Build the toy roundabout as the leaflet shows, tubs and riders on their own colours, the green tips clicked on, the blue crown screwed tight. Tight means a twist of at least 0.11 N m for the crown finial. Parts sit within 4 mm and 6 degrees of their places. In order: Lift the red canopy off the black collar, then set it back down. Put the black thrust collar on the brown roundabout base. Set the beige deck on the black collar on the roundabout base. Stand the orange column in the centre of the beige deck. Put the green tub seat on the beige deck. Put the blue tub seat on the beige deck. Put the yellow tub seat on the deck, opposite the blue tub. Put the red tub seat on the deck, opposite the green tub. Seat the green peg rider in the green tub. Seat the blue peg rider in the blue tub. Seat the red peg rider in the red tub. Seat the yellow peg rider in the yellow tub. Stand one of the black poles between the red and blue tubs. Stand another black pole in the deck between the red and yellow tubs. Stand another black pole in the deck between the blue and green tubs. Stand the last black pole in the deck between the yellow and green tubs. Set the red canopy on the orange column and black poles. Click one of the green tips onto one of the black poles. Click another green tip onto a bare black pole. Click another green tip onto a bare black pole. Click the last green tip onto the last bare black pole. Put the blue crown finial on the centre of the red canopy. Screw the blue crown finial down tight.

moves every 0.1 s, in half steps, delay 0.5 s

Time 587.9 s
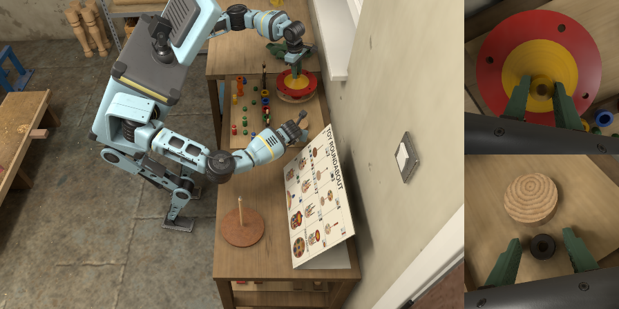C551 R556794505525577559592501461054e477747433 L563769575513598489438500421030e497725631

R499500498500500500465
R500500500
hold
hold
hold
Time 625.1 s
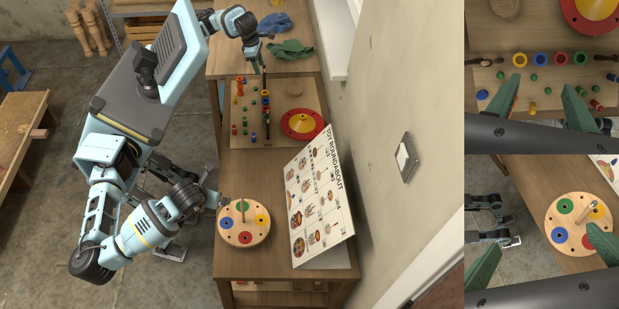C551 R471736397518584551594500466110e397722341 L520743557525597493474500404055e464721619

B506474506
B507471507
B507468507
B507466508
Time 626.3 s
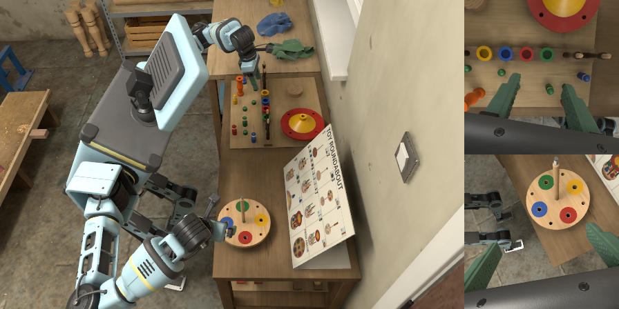C551 R475737371516584552596500471110e404722310 L516743533525597495478500402055e458721591

B505474506
B504478505
B504482504
B504486503
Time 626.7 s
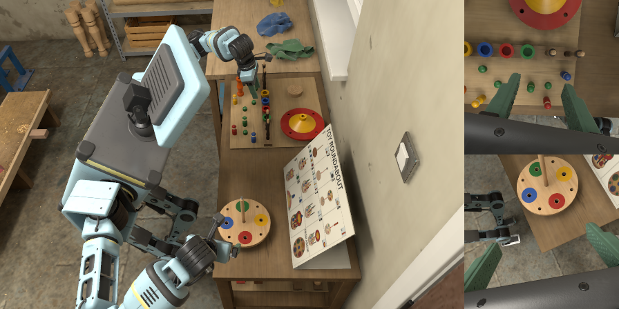C551 R478737357514584552596500473110e409722295 L514743520525597495481500402055e454721577

B502491502
B501495501
hold
hold
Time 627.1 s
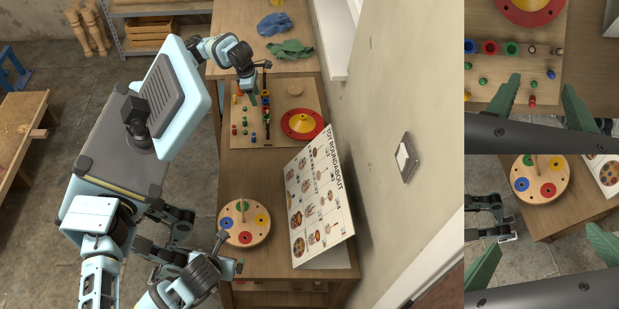C551 R480737346513584553597500475110e412722283 L513743510526597496483500402055e452721566

hold
hold
L498498501
L497488511500502500500
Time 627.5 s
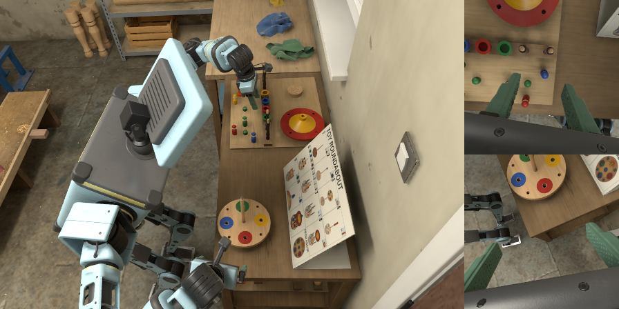C551 R481737342513584553597500476110e413722279 L513743506526597496483500401055e452721562

L495478527500506500500
L490486551500518500500
L483498572500532500500
L480510585500542500500
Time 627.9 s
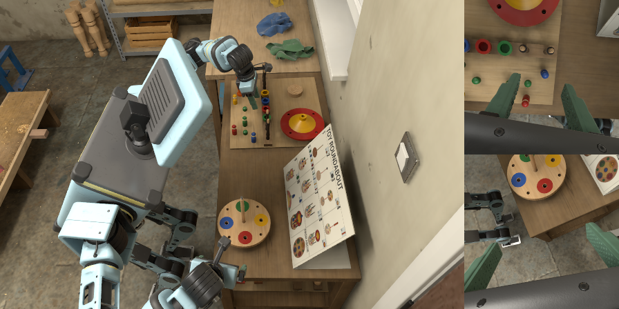C551 R481737342513584553597500476110e413722279 L513743506526597496483500401055e452721562

L480520588500548500500
L479526591500550500500
L479528591500550500500
L478528589500550500500
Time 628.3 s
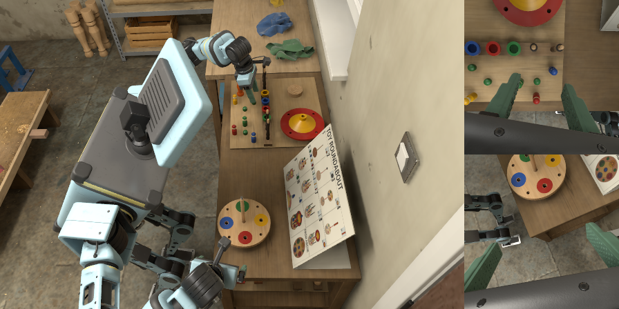C551 R481737342513584553597500476110e413722278 L511740514525597493473500404055e447721564

L478528589500550500500e465512505
L479528591500550500500e475510501
L481530590500550500500
L480534588500550500500
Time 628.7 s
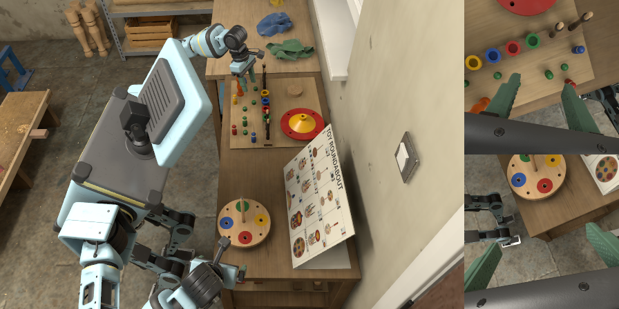C551 R481737342513584553597500476110e413722279 L507745534521597485441500419055e431723568

L479536586502550499500
L480542581502544499500
L483546572502538499500
L489544550502524499500
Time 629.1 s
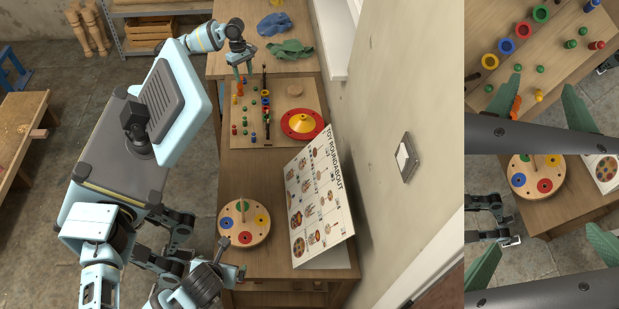C551 R481736342513584553597500476110e413722278 L502751555514596477415500447055e423725569

L494536525502510499500
L496520509501504502500
hold
hold
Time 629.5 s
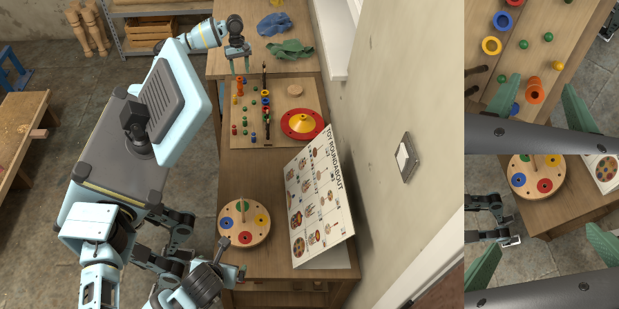C551 R481737342513584553597500476110e413722278 L498758571506596474403500476055e422725569

L502500499
hold
hold
L501520502
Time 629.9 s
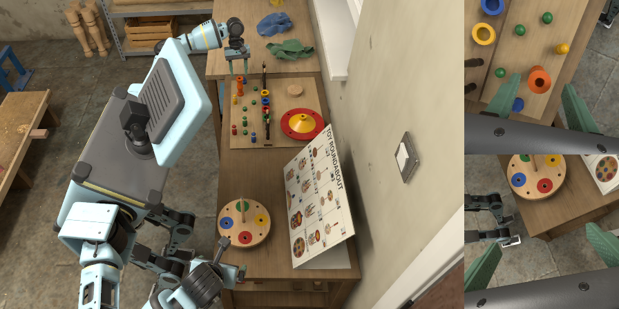C551 R481737342513584553597500476110e413722278 L497766579503596474401500488055e422725569

L501536502
L500536500
L500526500
L498514501
L500504500
hold
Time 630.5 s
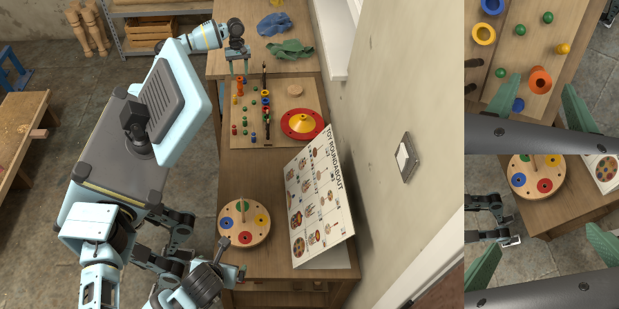C551 R481737342513584553597500476110e413722279 L497768579503597474401500488055e422725569

L500500500500500500460
L500500500500500500460
L500500500500500500460
L500500500500500500461
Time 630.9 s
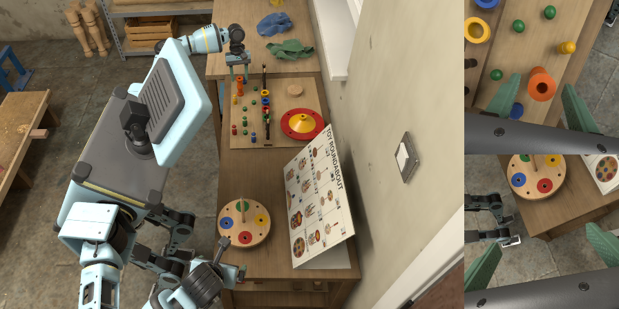C551 R481737342513584553597500476110e413722279 L497774579503597474401500488055e422725569

hold
hold
hold
hold
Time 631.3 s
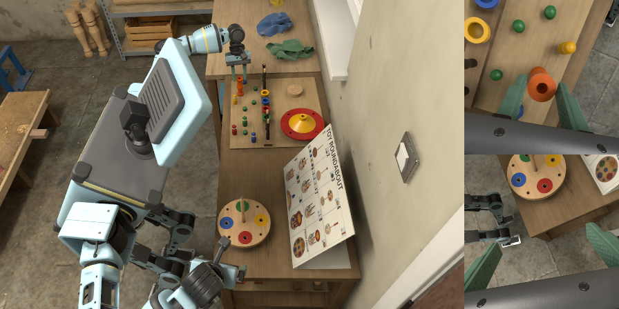C551 R481737342513584553597500476110e413722279 L497774579503597474401500488034e422725569

L500480500
L500456493e500506500
L501438471
L500432448500498500500
L499438427
L499448411500496500500
L501458403
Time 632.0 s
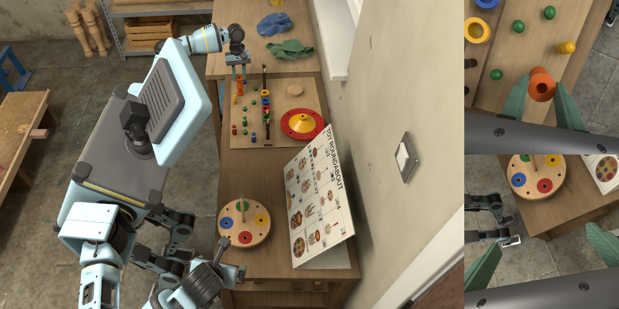C551 R481737342513584553597500476110e413722279 L497773579503597474401500488033e422725569

L501466400498496501500
L500470398498496501500
L499472397498496501500
L501472396498496501500
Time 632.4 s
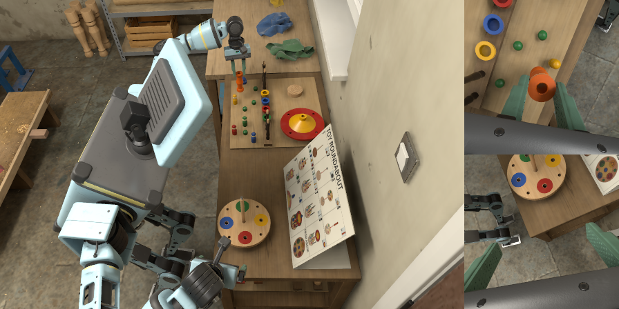C551 R481737342513584553597500476110e413722278 L497760570504597475401500487033e421725569

L501474396498496501500
L502474397499496498500
L502472397499494498500
L502472397
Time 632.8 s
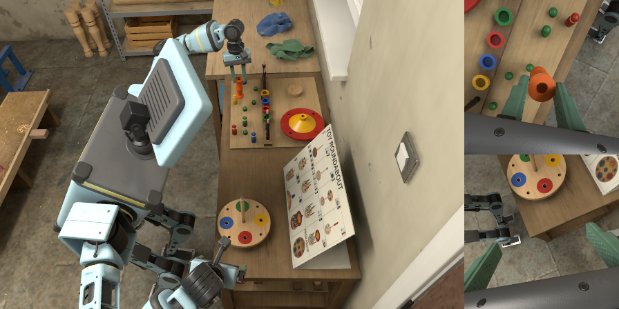C551 R481737342513584552597500476110e413722278 L497750546504597475401500483033e422724569

L502474397498496501500
Re502500499 L502474397498496501500e575482477
L500472398498496501500e576476471
L500472398500494500500e583474462
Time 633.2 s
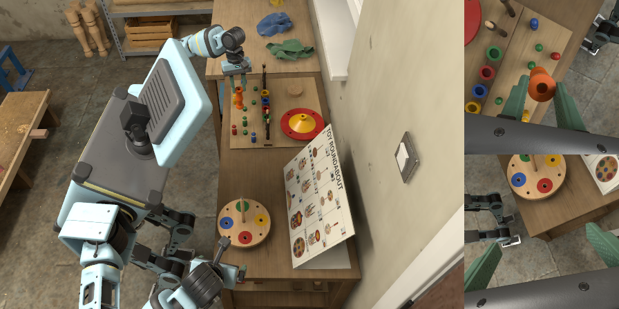C551 R481737342513584552597500476110e413722278 L497744524506597475402500480033e430723568

L500474398500494500500e583470455
L500472398
Re496494498 L502472397497496499500
L502472397497494499500
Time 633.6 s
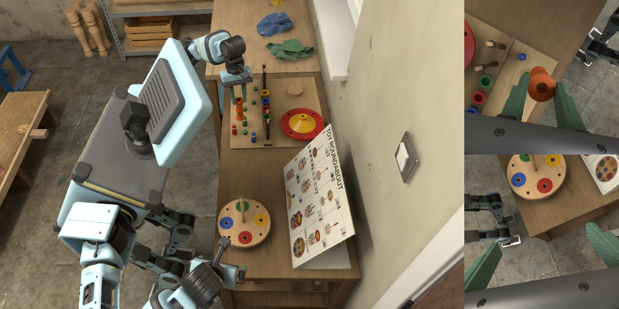C551 R481736342513584552597500475110e413722279 L497738501506597475403500476033e446721564

L501472400500496500500
L500472398500496500500
L502472397500496500500
L502472397499496498500
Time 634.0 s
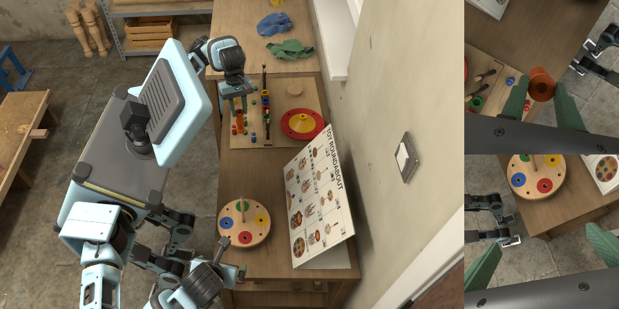C551 R481737342513584552597500476110e414723279 L496732478507597476404500473033e464714554

L500472398497496499500e539460415
L500472398497494499500e529456411
L500472398e524460407
L500474398500496500500e519464403
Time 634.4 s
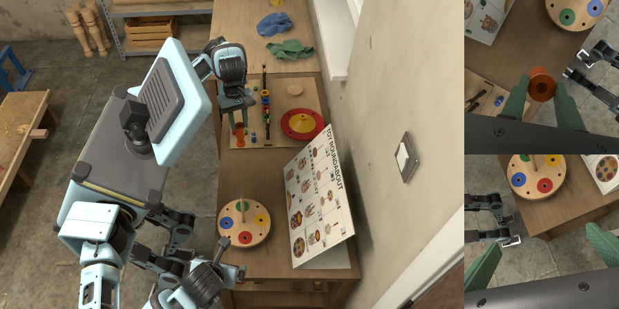C551 R481737342513584552597500476110e413722279 L496725455508597476405500469033e481706538

L502480397500496500500e514468402
L501486400e508476408
L500496410499498498500e505486417
L501512433e503496441
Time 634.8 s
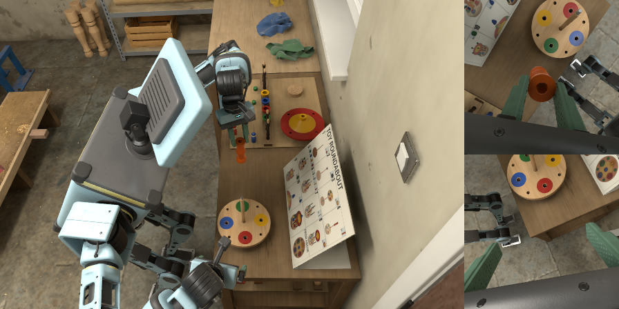C551 R481737342513584552597500476110e414722279 L496719433509597476406500466033e490697517

L500522462
L500516486
hold
hold
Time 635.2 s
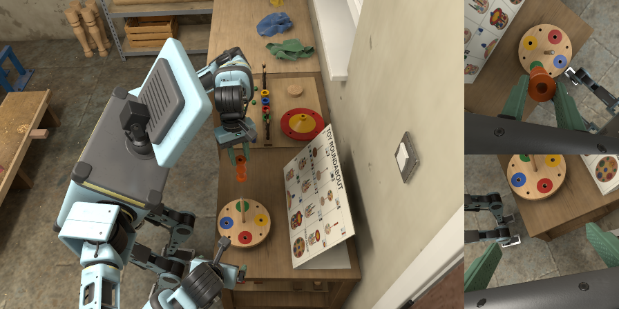C551 R481737342513584552597500476110e414722279 L496715410509597477407500463033e493689495

hold
L499510498498500501500
L495520496
L496520498498500501500
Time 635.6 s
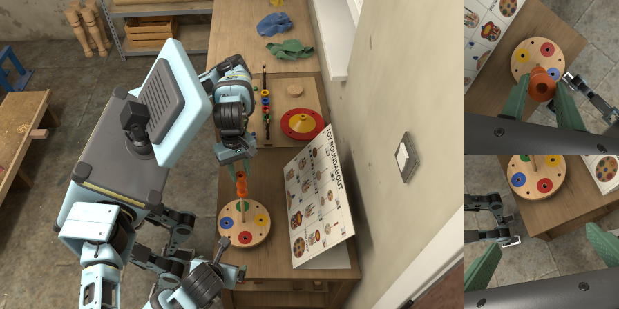C551 R481737342513584553597500476110e414722279 L496718400510597476407501463033e494689487

L499514498
L500514500
L500516500
L500520500
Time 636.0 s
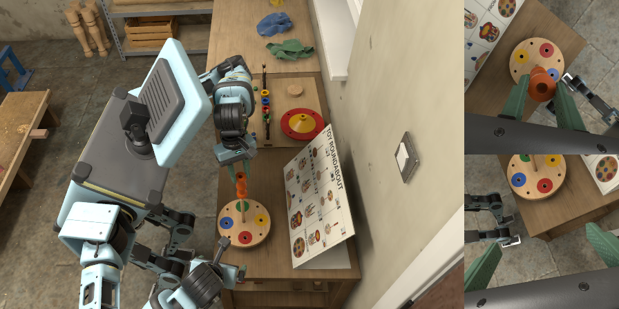C551 R481737342513584553597500476110e414722279 L496719400510596476407500463033e494690487

L500524500
L500530500
L500536500
L500548500e506516506
